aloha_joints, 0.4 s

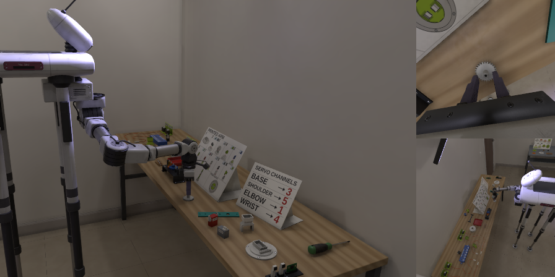R joints 90 78 -97 106 -104 86 -142, 630 -275 44, 0 0 -100, -36 -93 0, 31. Torso joints 657. Base. Camera 3 -1717 741, 43 86 -27, 90 -44 3
[1.565, 1.357, -1.696, 1.848, -1.809, 1.509, -2.471, 0.28, 0.657, 0.000, 0.000, 0.000]

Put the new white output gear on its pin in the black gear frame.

[1.564, 1.326, -1.722, 1.830, -1.846, 1.488, -2.481, 0.28, 0.657, 0.000, 0.000, 0.000]
